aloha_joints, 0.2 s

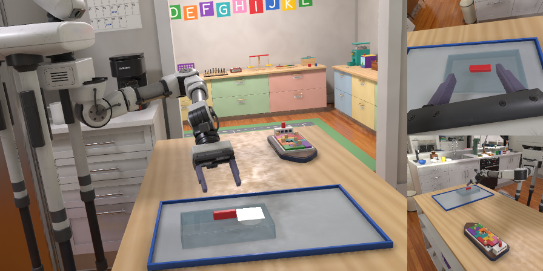R joints -31 98 98 120 105 30 -24, 650 -368 121, 18 -75 -63, -97 -23 -1, 80. Torso joints 621. Base. Camera 639 -1359 525, -2 97 -26, 100 0 -9
[-0.538, 1.718, 1.707, 2.098, 1.839, 0.532, -0.414, 0.73, 0.621, 0.000, 0.000, 0.000]

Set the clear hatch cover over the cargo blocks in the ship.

[-0.417, 1.714, 1.717, 2.019, 1.674, 0.512, -0.206, 0.73, 0.621, 0.000, 0.000, 0.000]
